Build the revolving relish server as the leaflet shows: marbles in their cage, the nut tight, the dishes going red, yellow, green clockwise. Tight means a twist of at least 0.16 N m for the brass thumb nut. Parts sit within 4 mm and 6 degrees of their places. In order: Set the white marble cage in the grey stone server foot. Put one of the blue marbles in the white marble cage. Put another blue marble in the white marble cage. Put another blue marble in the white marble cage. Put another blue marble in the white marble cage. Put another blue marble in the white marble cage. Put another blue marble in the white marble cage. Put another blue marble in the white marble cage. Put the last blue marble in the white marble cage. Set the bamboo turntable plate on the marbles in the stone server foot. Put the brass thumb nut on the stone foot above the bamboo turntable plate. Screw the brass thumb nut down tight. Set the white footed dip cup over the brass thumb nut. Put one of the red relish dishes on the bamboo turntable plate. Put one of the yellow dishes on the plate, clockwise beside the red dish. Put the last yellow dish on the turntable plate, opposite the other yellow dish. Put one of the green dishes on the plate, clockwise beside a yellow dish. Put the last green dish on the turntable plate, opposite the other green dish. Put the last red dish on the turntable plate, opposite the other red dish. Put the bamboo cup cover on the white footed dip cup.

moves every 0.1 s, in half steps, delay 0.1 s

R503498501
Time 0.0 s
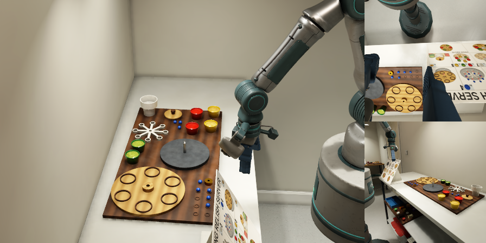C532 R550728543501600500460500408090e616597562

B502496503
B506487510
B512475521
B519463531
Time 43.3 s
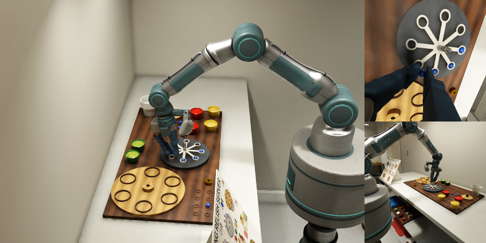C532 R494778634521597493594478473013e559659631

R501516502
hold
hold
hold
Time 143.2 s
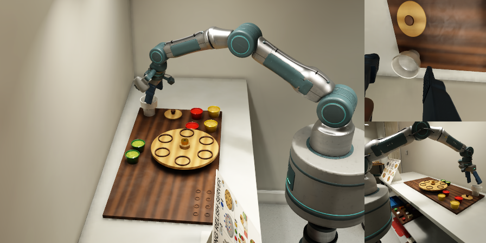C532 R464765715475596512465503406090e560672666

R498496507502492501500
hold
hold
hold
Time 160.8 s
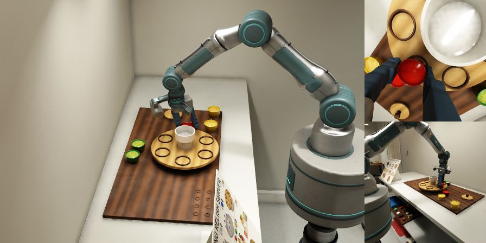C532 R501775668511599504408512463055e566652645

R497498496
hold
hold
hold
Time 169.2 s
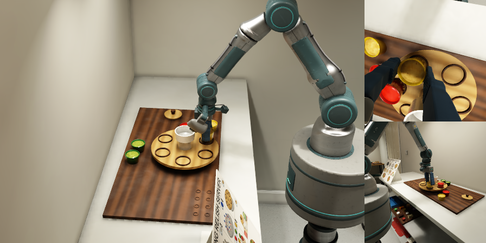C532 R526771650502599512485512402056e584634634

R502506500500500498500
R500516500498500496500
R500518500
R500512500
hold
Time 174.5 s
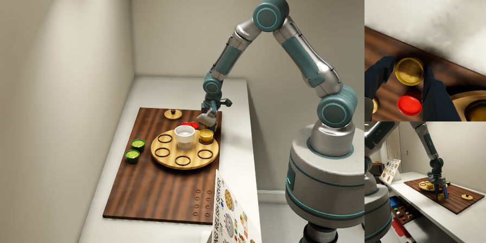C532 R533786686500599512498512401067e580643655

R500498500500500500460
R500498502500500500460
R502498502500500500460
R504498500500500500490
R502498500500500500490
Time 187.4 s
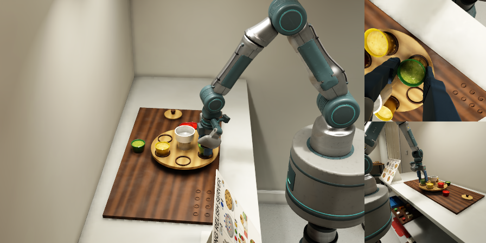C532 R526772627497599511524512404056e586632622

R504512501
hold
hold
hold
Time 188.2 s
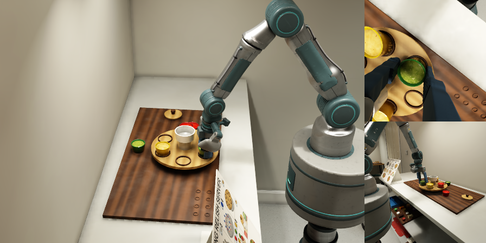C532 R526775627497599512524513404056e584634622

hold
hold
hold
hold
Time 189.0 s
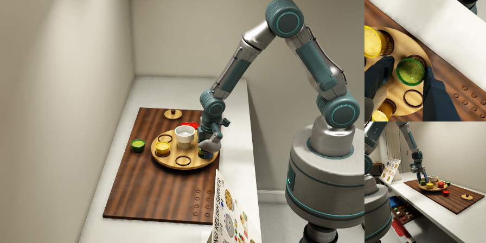C532 R526775626497599512524513404067e584634621

R505424491
R501416492
R478426501
R454448512
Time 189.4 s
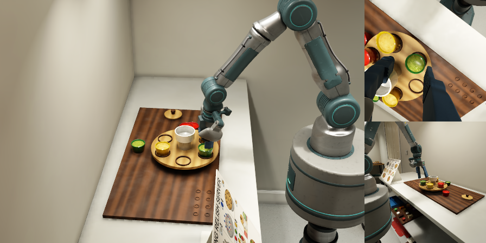C532 R526760624496599512524513404067e593628621

R426472526
R409488533
R401496537
R400498536
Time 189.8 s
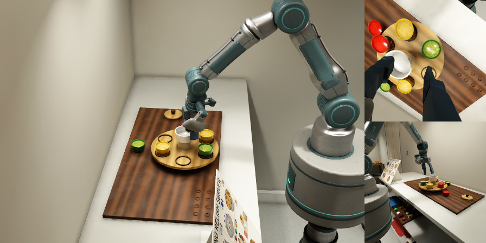C532 R510755629497599512524512404067e588631623

R401500539
R401502537
R401504537499500502500
R400508536
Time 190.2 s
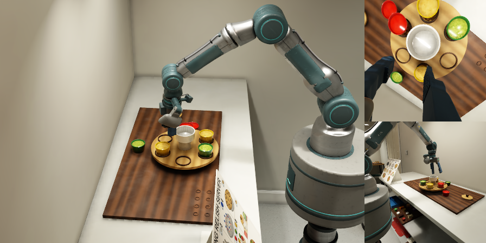C532 R489756637498599511525512404067e574641626

R402516537
R405526534
R414544531
R428558527
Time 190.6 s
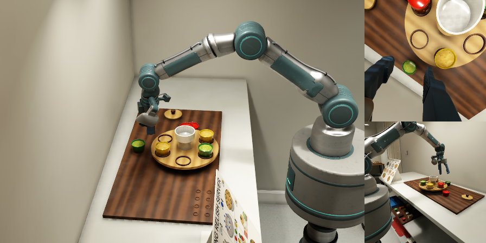C532 R469760644498599511525511404067e560657630

R451564520
R474558510
R491540503
R498522499
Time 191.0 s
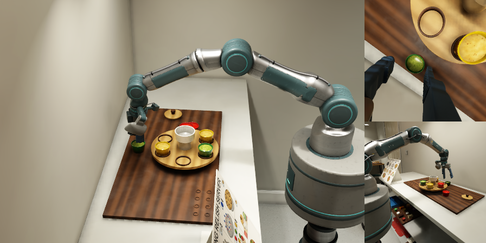C532 R459773648498599511525511404067e550673633

hold
R503500499500500500500
hold
hold
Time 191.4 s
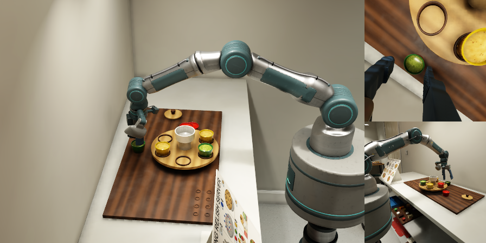C532 R459774648497599511525511404067e549675633

R501518503
R503540505
R502550507
R500542506
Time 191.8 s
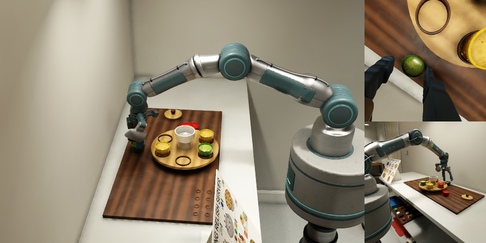C532 R459780648498599511525511404067e548677633

R501530504
R501520503
R502508501
hold
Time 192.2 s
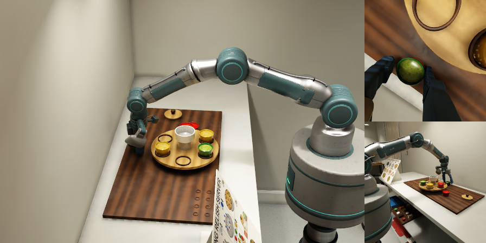C532 R458786649498599511525511404067e547682634

R504498501
hold
R502496501500502500460
R502496501500502500460
R501498503500500500460
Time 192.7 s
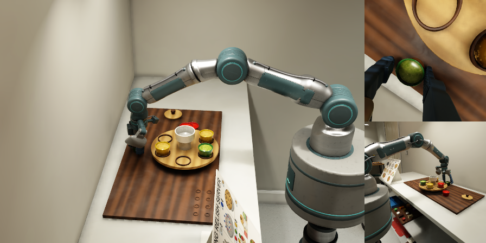C532 R459786649498599511524511404067e546682634

R503498503
R503500503500500500490
R504500501500500500490
R504500501500500500490
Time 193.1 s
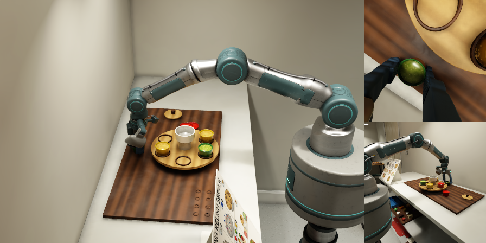C532 R458786650498599511524511404056e546682634

hold
hold
hold
R504474501
R506448502500502500500
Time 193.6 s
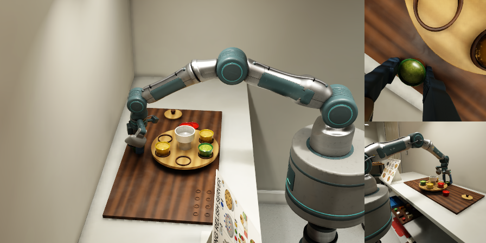C532 R458786650498599511524511404056e546682634

R518424504500508500500
R537420503500516500500
R560434508500526500500
R578452510500534500500
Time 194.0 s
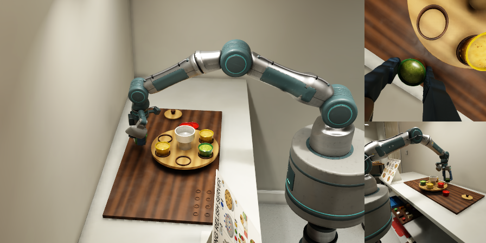C532 R462774650498599511519511402056e551672634

R585472512500538498500
R579482511500536498500
R562502508500528498500
R544518504500518500500
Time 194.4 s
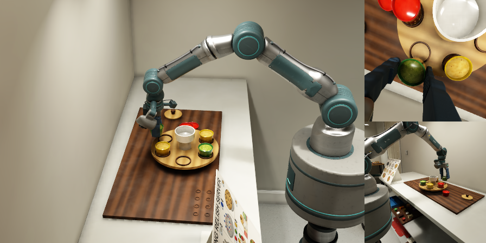C532 R478768653501599511494511401056e560657635

R522522501502510500500
R508512499
hold
R502498500
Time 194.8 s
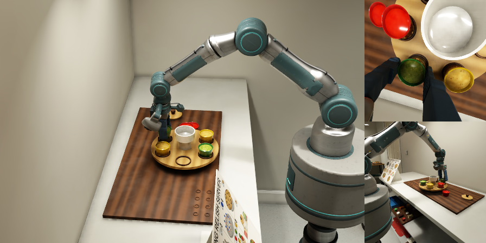C532 R483771653502599512485512402056e561656635

hold
hold
R504506500
R506514500
R506514500
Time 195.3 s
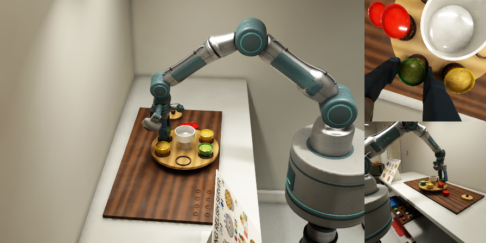C532 R483772653502599512485512402056e561656635

R502508500
R502502500
R502500500
hold
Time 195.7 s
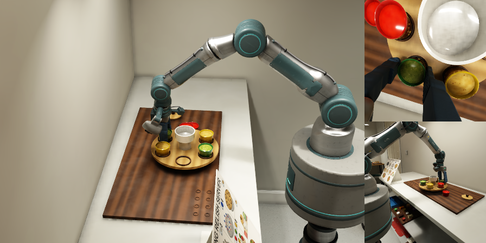C532 R484775653502599512485512402056e560657635

hold
R502498498500500500511
R502498496
hold
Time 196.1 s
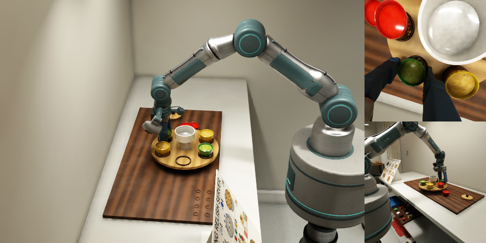C532 R484775653502599512485512402056e560657635

R502496498
hold
hold
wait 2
R502476496
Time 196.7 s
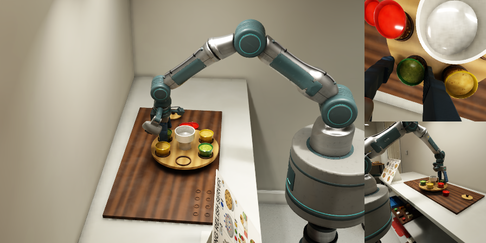C532 R483775653502599512485512402067e560657635

R502450494
R501422490500498500500
R503412490
R512424501500488500500
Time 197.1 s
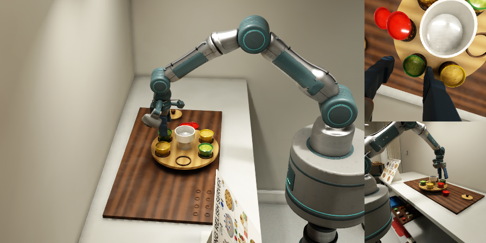C532 R483764651502599512486512402067e563653634

R525446516500478500500
R537472530500470498500
R542486534500466498500
R542496539500464500500
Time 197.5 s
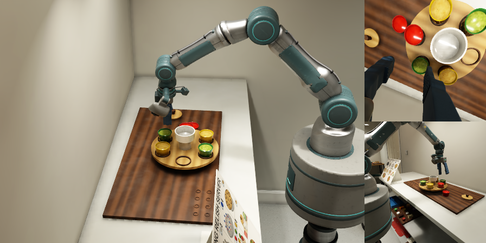C532 R488755655500599512502512401067e570645635

R542498537500462500500
R543500539500462500500
R542500536500464500500
R542498538500464500500
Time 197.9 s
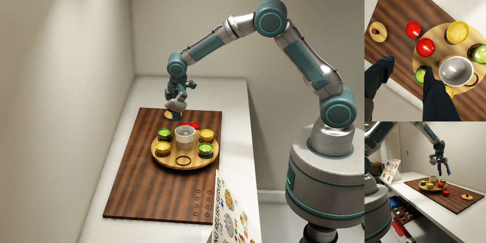C532 R497755663496599511529512405067e577640638

R543498537500464500500
R543498539501464498500
R542498538501464498500
R540502537500464500500
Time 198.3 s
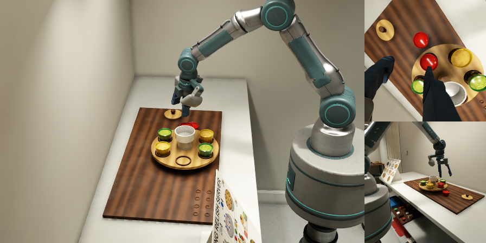C532 R505755671494599510552512416067e583636642

R542504537500464500500
R542512537500464500500
R542522537500462500500
R542544535502464499500
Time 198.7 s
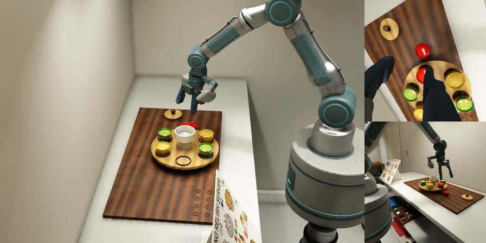C532 R513757679491599507572512432067e588634646

R537560532502468499500
R526568521500478500500
R515562510500488500500
R508540502
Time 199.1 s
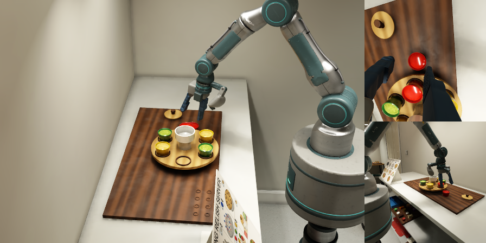C532 R519770685489599505584512448067e586636651

R506520499
R504506498
hold
hold
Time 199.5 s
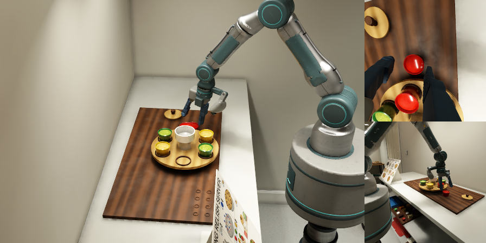C532 R520774685490599505585512448067e584639653

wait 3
R503496496
R502496495
hold
hold
